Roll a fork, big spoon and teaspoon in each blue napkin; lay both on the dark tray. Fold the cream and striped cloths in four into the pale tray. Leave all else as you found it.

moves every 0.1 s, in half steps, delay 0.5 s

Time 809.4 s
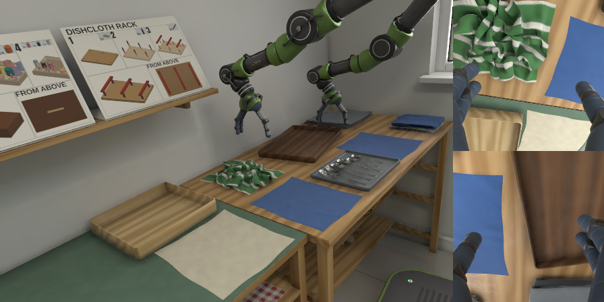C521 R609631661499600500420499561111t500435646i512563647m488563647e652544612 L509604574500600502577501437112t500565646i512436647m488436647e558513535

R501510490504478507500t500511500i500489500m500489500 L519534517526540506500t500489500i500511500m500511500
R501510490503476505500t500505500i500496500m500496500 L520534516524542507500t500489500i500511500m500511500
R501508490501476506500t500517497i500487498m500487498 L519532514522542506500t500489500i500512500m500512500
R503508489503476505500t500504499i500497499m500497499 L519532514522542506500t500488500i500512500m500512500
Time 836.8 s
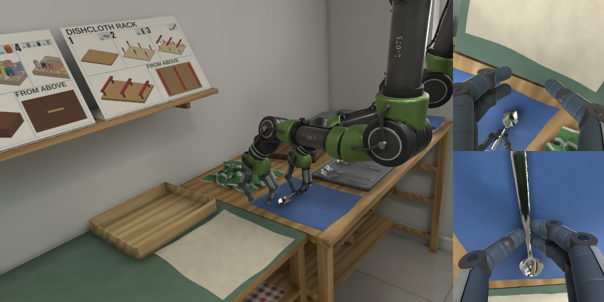C521 R543652536485598486570500429004t500488646i512510646m488509647e637563501 L506632492500600500410500543040t500529645i512472647m488472647e576565418

Rt500498500m500503500
hold
hold
R503482501
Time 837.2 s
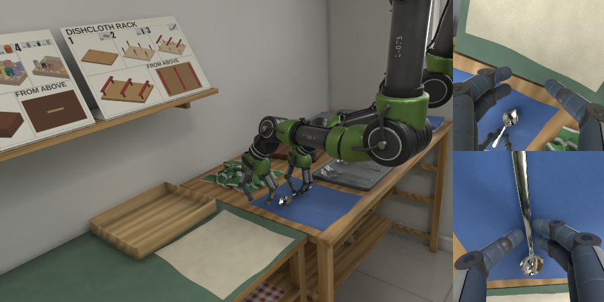C521 R543652536485598486570500429011t500485645i512514646m488513647e637563501 L506632492500600500410500543040t500529645i512472647m488472647e576565418

R505466502500502500500
R507456505500508500500
R513458507500516500500
R519464510499528498500
R527470512501536497500
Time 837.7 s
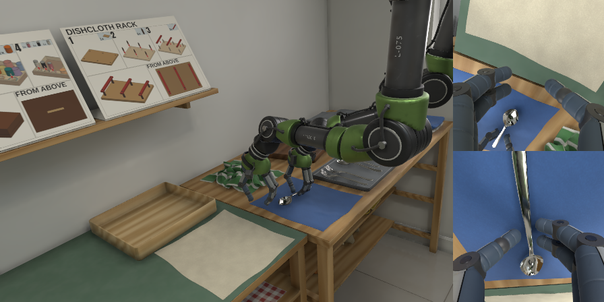C521 R543652536485598486570500429017t500482645i512517646m488517647e637563501 L506632492500600500410500543040t500529645i512472647m488472647e576565418

R536474514501542497500
R543480515501544497500
R549482514501544497500
R554484515503544496500
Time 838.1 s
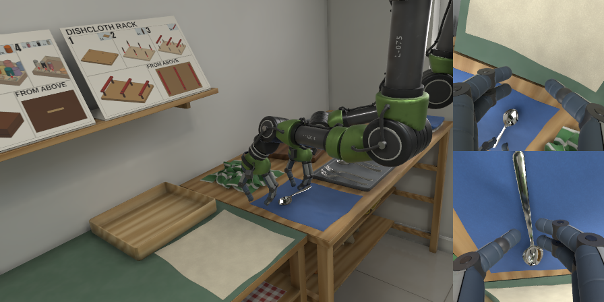C521 R544646537485598486566500425017t500482645i512517646m488517647e639564500 L506632492500600500410500543040t500529645i512472647m488472647e576565418

R559488515503544496500
R559490515503544496500
R561492514501544497500
R561492514501544497500
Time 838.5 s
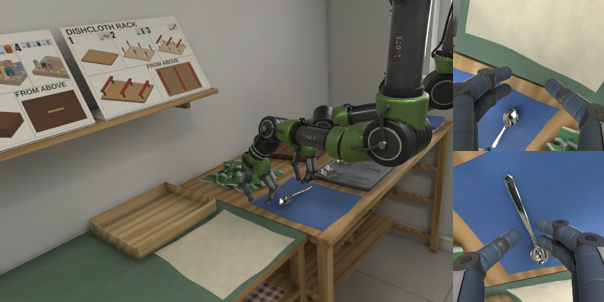C521 R549642540483598490548499412017t500482645i512517646m488517647e644564498 L506632492500600500410500543040t500529645i512472647m488472647e576565418

R558496513501544497500
R555496513501544497500
R553500514501544497500
R552500512501544497500
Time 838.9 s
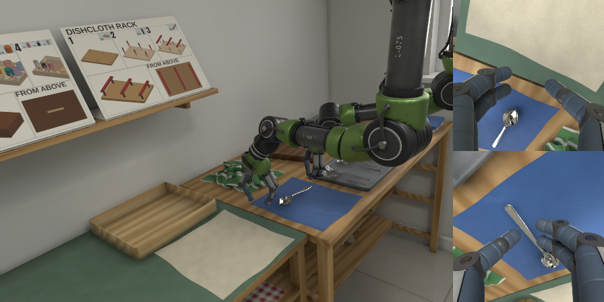C521 R558640542483598495525499403017t500482645i512517646m488517647e649565496 L506632492500600500410500543040t500529645i512472647m488472647e576565418

R552502512501544497500
R551504510501544497500
R552506512499544498500
R550508511500544500500
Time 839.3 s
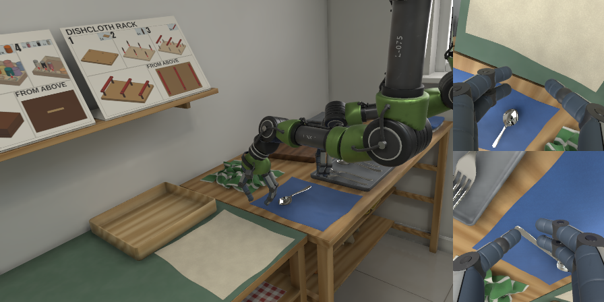C521 R567639545484599499501499400017t500482645i512517646m488517647e654565494 L506632492500600500410500543040t500529645i512472647m488472647e576565418

R551510510500544500500
R551510510501544497500
R554512511499544498500
R553514509499544498500
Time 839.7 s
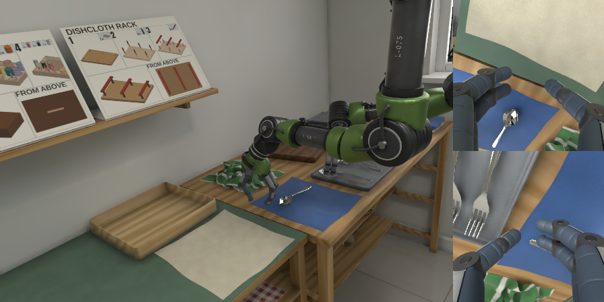C521 R575640547485599503477500403017t500482645i512517646m488517647e656565493 L506632492500600500410500543040t500529645i512472647m488472647e576565418

R551516508499542498500
R548516508499538498500
R541514507501532497500
R532512505502526499500
